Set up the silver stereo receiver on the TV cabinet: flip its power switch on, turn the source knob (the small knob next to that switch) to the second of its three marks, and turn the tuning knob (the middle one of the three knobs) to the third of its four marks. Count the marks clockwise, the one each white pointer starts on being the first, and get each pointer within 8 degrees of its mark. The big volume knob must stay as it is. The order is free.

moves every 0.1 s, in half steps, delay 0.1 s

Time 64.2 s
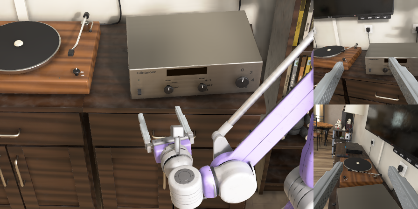C544 R547686580405507529528491595080e658656475 L499721481478507597597496522080e587656445

hold
R500504500 L500504500
R500516500e500514500 L500516500e500516500
R500532500e500530500 L500532500e503532499
R501542498e500538500 L501544498e498540499
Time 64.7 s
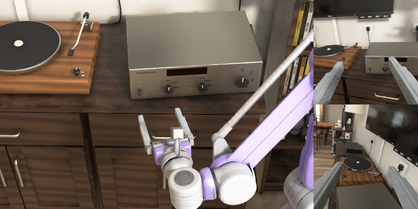C544 R547691580405507529528491595080e658659476 L499725482478507597597496522080e586659444

R501550498e499536504 L501550498e488540498
R499548502e499536504 L499546502e492538499
R499540504e499536502 L499540502e499538502
R500536500e500538500 L500536500e503538503
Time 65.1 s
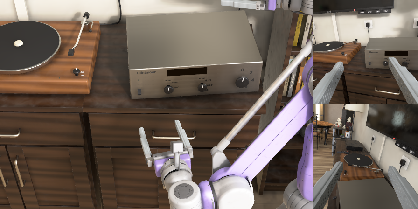C544 R547700580405507529528491595080e658666476 L499734482478507597597496522080e584665444

R500540500e500538500 L500540500e501540503
R500540500e498540499 L500540500e501540504
R499540502e498540499 L499540502e502542505
R500538500e499542497 L500538500e504542506
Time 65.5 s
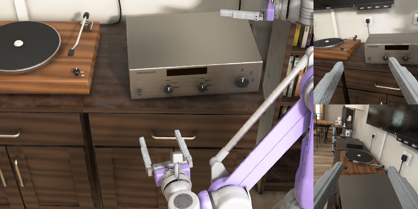C544 R547710580405507529528491595080e657676476 L499744482478507597597496522080e584676445

R500530500e500544494 L500532500e512542508
R501518498e503536492 L500518500e518534510
hold
hold
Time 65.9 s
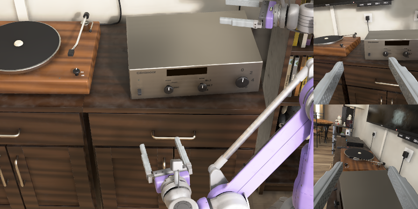C544 R547714580405507529528491595080e658684475 L499748482478507597597496522080e587683447

R499500502
hold
hold
L501504509500502500500
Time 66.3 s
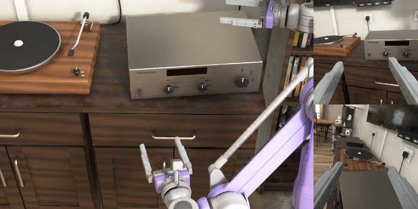C544 R547714580405507529528491595080e658683475 L499749482478507597597496522080e586683446

L500510523
L499518546498506499500
L498526565499508497500
L497532580499510497500
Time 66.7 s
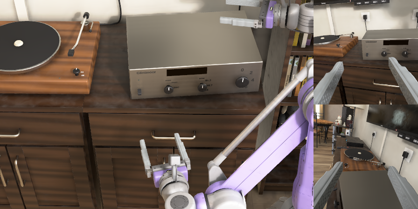C544 R547714580405507529528491595080e658683475 L499752491482508598598496518080e583683445

L497534588496510499500
L495536594496510501500
L496538594496508501500
L495538594496506501500
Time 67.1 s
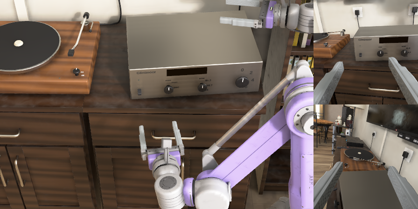C544 R547714580405507529528491595080e658683475 L498759509489510599599496511080e576683444

L495536594496506501500
L495536594496504501500
L495538594495502502500
L493536591
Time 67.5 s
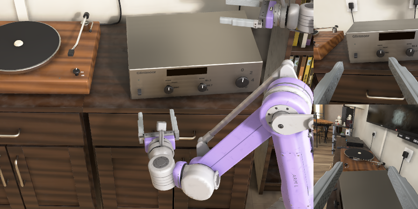C544 R547714580405507529529491595080e658683475 L497768532493513599600497508080e563687449

L493534585497500503500
L494528572496500505500
L496522558497500503500
L497516537497500501500
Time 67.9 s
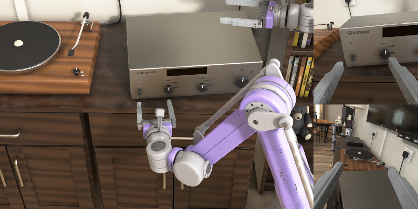C544 R547714580405507529529491595080e658683475 L495774547493515599600499507080e557691455

L498510523
hold
hold
hold
